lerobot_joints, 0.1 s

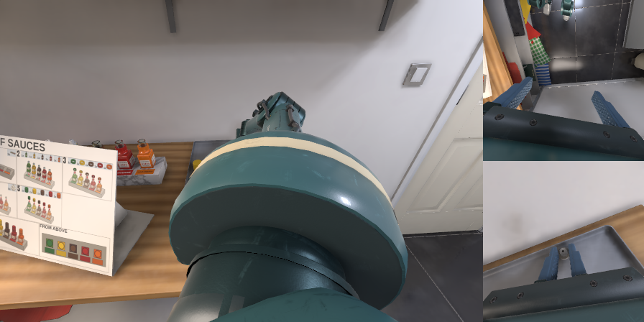R joints 36 85 -91 40 -116 17 85, 219 -917 892, 12 -76 -64, -99 -14 -1, 20. L joints 135 35 -114 86 126 -97 46, 459 189 1254, 0 0 -100, 0 100 0, 110. Torso joints 454. Base. Head -76 36. Camera 51 -85 1398, 20 -78 -59, -97 -25 0
{"right_j1.pos": 36.3, "right_j2.pos": 84.6, "right_j3.pos": -91.4, "right_j4.pos": 40.4, "right_j5.pos": -115.6, "right_j6.pos": 17.4, "right_j7.pos": 85.0, "right_grip.pos": 18, "left_j1.pos": 135.3, "left_j2.pos": 34.9, "left_j3.pos": -113.6, "left_j4.pos": 86.4, "left_j5.pos": 125.7, "left_j6.pos": -97.3, "left_j7.pos": 46.0, "left_grip.pos": 100, "t1.pos": 454.4, "forward.pos": 0.0, "left.pos": 0.0, "turn_left.pos": 0.0, "pan.pos": -75.8, "tilt.pos": 36.2}

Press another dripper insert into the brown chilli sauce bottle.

{"right_j1.pos": 36.2, "right_j2.pos": 84.4, "right_j3.pos": -91.4, "right_j4.pos": 40.1, "right_j5.pos": -115.5, "right_j6.pos": 17.3, "right_j7.pos": 85.0, "right_grip.pos": 18, "left_j1.pos": 135.3, "left_j2.pos": 34.9, "left_j3.pos": -113.6, "left_j4.pos": 86.4, "left_j5.pos": 125.7, "left_j6.pos": -97.3, "left_j7.pos": 46.0, "left_grip.pos": 100, "t1.pos": 454.4, "forward.pos": 0.2, "left.pos": 0.1, "turn_left.pos": 0.0, "pan.pos": -75.7, "tilt.pos": 36.2}
